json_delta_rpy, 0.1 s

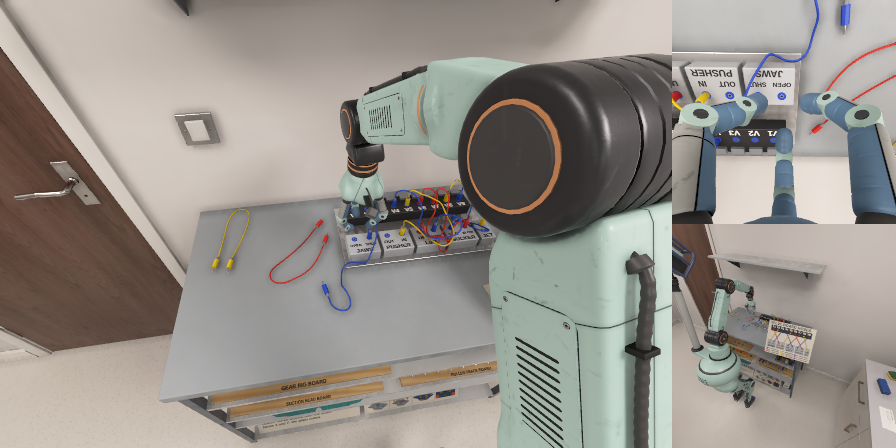R 512 101 1027, 1 -1 -100, 45 89 0, 35, tips 0 -26 146, 22 13 147, -22 13 146. Base. Camera 52 202 1523, 67 -7 -74, -10 -99 0

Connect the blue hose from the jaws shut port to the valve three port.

{"arm": {"position": {"x": -7.1, "y": 7.8, "z": -1.5}, "rotation": {"roll": 0.4, "pitch": -0.2, "yaw": -7.4}, "grip": 0.20, "thumb": {"thumb_x": 0.0, "thumb_y": -1.8, "thumb_z": -1.8}, "index": {"index_x": -1.3, "index_y": -0.2, "index_z": -2.7}, "middle": {"middle_x": 0.1, "middle_y": -0.1, "middle_z": -1.7}}}
